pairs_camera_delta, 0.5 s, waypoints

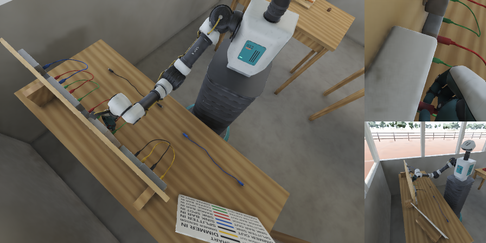R -359 34 858, -13 78 61, -70 -51 50, 1, tips 17 35 106, 19 57 108, 6 45 62, -11 43 56, -22 42 51. Base. Camera 1009, 11 -38 -92

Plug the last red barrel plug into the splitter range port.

position x=-1 y=+1 z=+0 rotation rx=-0.1 ry=+0.0 rz=+0.0 grip=+14 thumb thumb_x=+0 thumb_y=-10 thumb_z=+0 index index_x=-1 index_y=+11 index_z=-1 middle middle_x=+0 middle_y=-1 middle_z=+4 ring ring_x=+0 ring_y=-2 ring_z=+3 little little_x=+1 little_y=-2 little_z=+3
